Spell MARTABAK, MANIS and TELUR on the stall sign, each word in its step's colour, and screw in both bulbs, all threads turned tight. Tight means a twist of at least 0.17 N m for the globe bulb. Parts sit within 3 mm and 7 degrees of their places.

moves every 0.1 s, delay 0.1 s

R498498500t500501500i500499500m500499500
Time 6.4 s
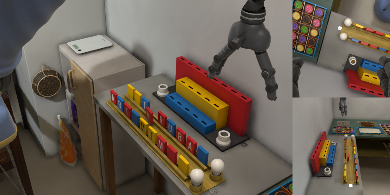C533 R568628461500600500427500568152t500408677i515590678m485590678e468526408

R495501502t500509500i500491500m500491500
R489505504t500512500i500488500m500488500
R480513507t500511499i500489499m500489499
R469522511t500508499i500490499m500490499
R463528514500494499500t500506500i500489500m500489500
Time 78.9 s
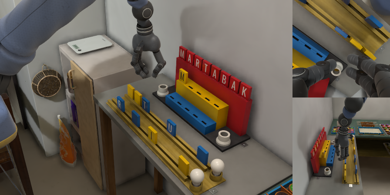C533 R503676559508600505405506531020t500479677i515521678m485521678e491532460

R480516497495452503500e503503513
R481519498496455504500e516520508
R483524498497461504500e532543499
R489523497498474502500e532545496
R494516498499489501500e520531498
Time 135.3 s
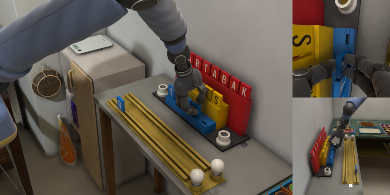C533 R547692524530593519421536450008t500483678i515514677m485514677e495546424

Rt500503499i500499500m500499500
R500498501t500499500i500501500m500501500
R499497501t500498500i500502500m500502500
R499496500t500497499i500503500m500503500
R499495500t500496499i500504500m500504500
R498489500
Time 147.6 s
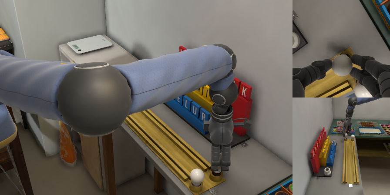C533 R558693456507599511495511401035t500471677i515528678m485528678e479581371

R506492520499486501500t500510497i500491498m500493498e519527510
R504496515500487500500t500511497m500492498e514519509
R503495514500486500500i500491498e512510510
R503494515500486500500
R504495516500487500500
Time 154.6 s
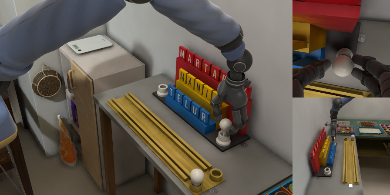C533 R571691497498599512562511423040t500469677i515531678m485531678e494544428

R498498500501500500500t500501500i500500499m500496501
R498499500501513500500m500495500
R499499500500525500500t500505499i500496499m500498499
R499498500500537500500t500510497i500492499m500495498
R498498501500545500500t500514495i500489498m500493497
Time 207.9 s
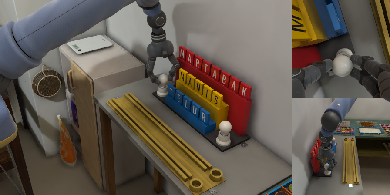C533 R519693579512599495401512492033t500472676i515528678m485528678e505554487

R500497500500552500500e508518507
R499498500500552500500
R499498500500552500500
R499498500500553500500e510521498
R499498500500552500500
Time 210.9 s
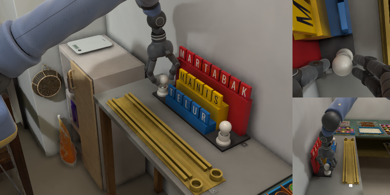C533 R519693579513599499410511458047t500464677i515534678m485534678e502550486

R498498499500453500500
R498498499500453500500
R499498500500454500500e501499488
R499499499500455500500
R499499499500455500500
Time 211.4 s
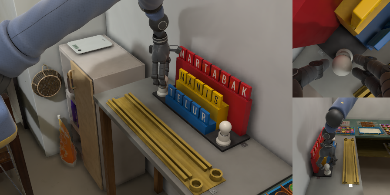C533 R519693579509599509477511403047t500464677i515534678m485534678e501546479

R499498499500457500500t500506500i500494500m500494500e501500494
R498498500500464500500e504505495
R499499500501474500500t500506500i500494500m500494500
R499499500500487500500t500506500i500494500m500494500
R498498500500499500500t500501500i500499500m500498500
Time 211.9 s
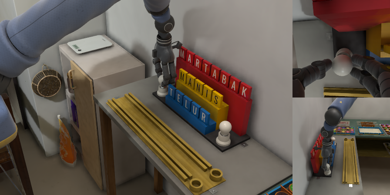C533 R519693579500599513547512412037t500470677i515529679m485529678e501545477

R498499500500511500500t500505498i500496498m500496498
R499499500500523500500t500510496i500493497m500493497
R499498500500534500500t500513496i500490497m500491497
R498498500500542500500e507511501
R499498500500545500500
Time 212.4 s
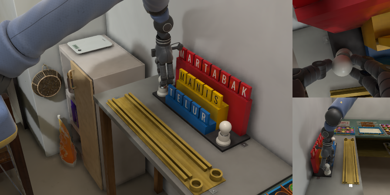C533 R519693579503599512519512402034t500471676i515528678m485527678e501546477

R499498500500545500500m500491498
R499498500500546499500
R499498501499547499500e504509514
R499498500499547500500
R499498500500547500500
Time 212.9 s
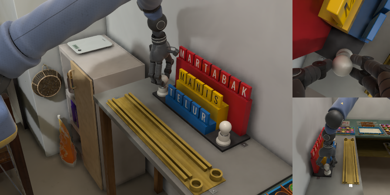C533 R519693579512599505437512424033t500472677i515528678m485527678e503550481

R499498500500548500500
R499498500500549500500e505513515
R500498500500550500500
R500498500500551500500e506516512
R499498500499551500500
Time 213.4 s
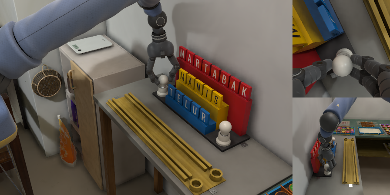C533 R519694579511599494401511506033t500472676i515528678m485528678e505555488

R499498500499552500500e508518507
R499498500500552500500
R499498500500552500500
R499498500500552500500e510521495
R499498500500551500500
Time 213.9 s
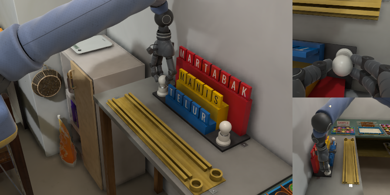C533 R519694579500599487452512587033t500472677i515528678m485528678e509563490

R499498499500549500500t500509497i500492498m500493498
R498498500500540500500t500503499i500497499m500497499e505508492
R499498500500529500500t500499500i500501500m500501500e499496497
R498498500500516500500t500498500i500502500m500502500e497493500
Rt500497500i500503500m500503500
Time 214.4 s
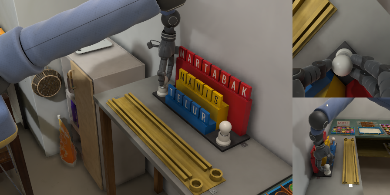C533 R519694579490599490530512595035t500470677i515528678m485528678e512568485

R499498500t500496500i500504500m500504500
Rt500496500i500504500m500505500
Rt500497500
Rm500502500
R499498500500495499500
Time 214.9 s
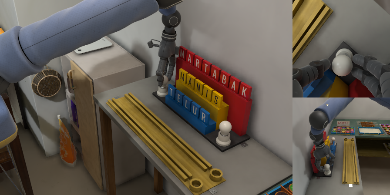C533 R519694579490599491534512593046t500465677i515533678m485534678e511567485

R499498500500484499500
R498498500500472500500
R498498500500460500500
R498499501500452500500e490486516
R499498501500451500500e494491511
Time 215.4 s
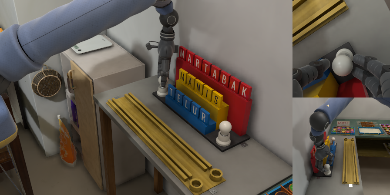C533 R519694579494599488494512599047t500465677i515534678m485535678e508561489

R499498499500451500500e498497505
R499498499500450499500e499498501
R498499500500450499500e498496499
R497498501500450500500
R497498501500449500500e496491494
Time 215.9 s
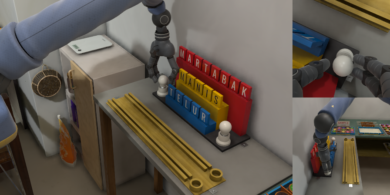C533 R519694579507599489415512552047t500465677i515534678m485535678e505557491

R498498500500449499500
R499498499500450500500
R498498499500456500500t500505500i500494500m500494500e503501485
R498498500501465500500e511513481
R499500499500478500500t500505500i500494500m500494500
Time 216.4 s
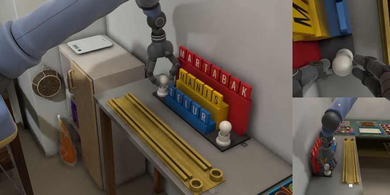C533 R519693579513599498408512462045t500466677i515533678m485533678e503551486

R499499500500490500500t500505500i500494500m500494500
R498498501500504500500t500505500i500499500m500499500e503506499
R499498500500517500500t500510497i500492498m500492498e502506504
R499499500500529500500t500520492i500483494m500483494e499501511
R499499500500540500500t500528487i500476491m500476491
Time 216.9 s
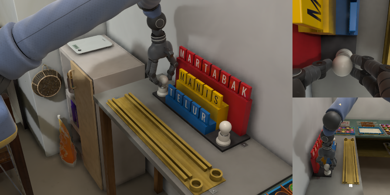C533 R519694579513599500412511454035t500471677i515528679m485529679e505554484

R499498501500546499500
R499497500500549500500t500528489i500476492m500476492e506515511
R499497500500551500500
R499497500500552500500
R499497500500552500500e508519504
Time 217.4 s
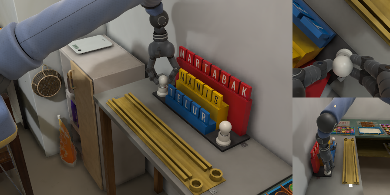C533 R519694579508599490408511538032t500473676i515527678m485527678e506558490

R499497500500551500500
R500497500500548500500
R500498500500539500500
R499497500500528500500
R501497501500515499500t500528488i500479492m500475491
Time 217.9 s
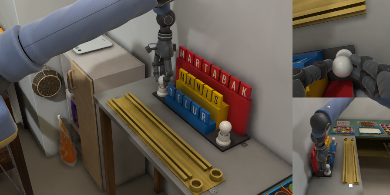C533 R518694579497599487472512595031t500473676i515525678m485528678e510565489

hold
hold
Rt500520492i500487495m500481494
R503496501t500506498i500496499m500494499
R503495500t500499500i500501500m500501500
Rt500498500i500502500m500502500
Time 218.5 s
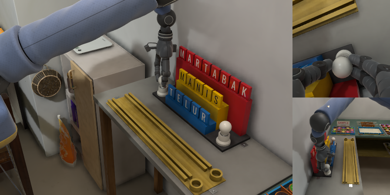C533 R518694579496599487484512598033t500471676i515525679m485529679e510566489

R502494500t500497500i500502500m500503500
R500493500500501500500t500496500i500503499m500504500
R499489500t500494500i500507499m500505500e498494501
R497484499i500508498m500503499e492483501
R489475494i500505499e488474495
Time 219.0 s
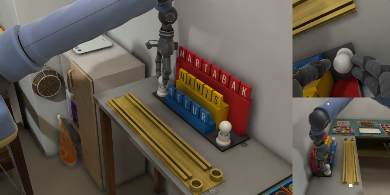C533 R519691579495599487486512598046t500465676i515533678m485535679e510564488

R479467488501500500500i500501500
R473462485504500498500
R471462485507500498500
R473467495508500498500
R477475505506500498500
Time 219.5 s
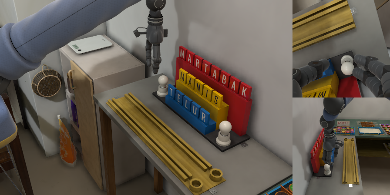C533 R507672573499600495486504599049t500464676i515535678m485535678e505551474

R483484507503500499500
R489491503
R494495499
hold
hold
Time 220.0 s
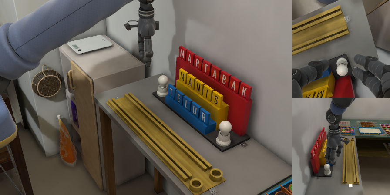C533 R501667575500600500486500599049t500464676i515535678m485535678e503548470

hold
R498498501
hold
hold
R498498501
hold
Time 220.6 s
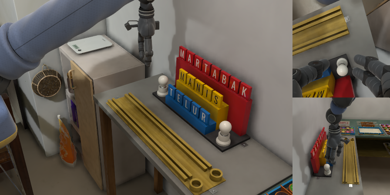C533 R501666575500600500486500599049t500464676i515535678m485535678e503548469

hold
hold
hold
hold
hold
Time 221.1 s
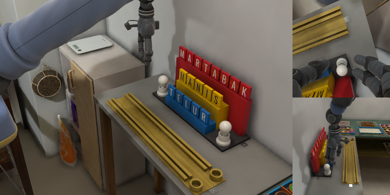C533 R501666575500600500486500599049t500464676i515535678m485535678e503548470

hold
hold
hold
hold
hold
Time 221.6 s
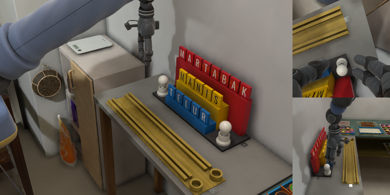C533 R501666575500600500486500599049t500464676i515535678m485535678e503548470

done
